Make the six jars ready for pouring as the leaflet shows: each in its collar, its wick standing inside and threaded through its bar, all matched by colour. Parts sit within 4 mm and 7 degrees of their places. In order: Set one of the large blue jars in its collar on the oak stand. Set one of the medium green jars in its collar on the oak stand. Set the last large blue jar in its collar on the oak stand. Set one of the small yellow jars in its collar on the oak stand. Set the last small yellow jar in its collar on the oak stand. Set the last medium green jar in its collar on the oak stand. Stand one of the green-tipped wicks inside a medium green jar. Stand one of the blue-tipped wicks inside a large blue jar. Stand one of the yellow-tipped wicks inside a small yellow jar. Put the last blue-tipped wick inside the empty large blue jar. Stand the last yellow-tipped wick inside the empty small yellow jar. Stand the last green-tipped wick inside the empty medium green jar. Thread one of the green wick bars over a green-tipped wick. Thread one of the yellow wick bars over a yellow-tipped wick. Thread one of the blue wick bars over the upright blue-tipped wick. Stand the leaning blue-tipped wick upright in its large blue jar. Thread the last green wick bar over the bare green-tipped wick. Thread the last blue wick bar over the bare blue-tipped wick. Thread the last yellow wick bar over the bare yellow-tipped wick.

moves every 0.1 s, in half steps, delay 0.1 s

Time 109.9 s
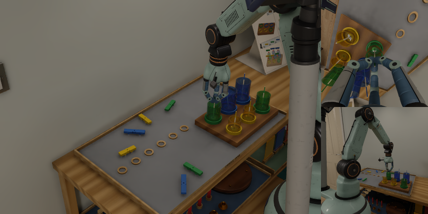C535 R547706549500600500428500570000t500494647i506504647m492504646e580586492

hold
Rt500502499i498499499m502499499
Rt500501500i499500500m501500500
Rt500498500i502501500m498501500
Rt500495500i504502500m496502500
Rt500488500i510505500m491505500
Rt500477500i519511500m481511500
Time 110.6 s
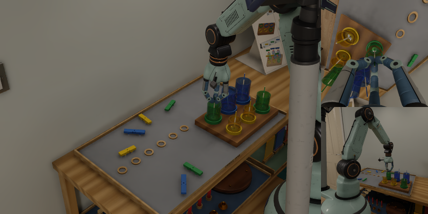C535 R547706549500600500428500570005t500490647i509505647m489506646e580586491

Rm485509500
hold
hold
Ri502501500
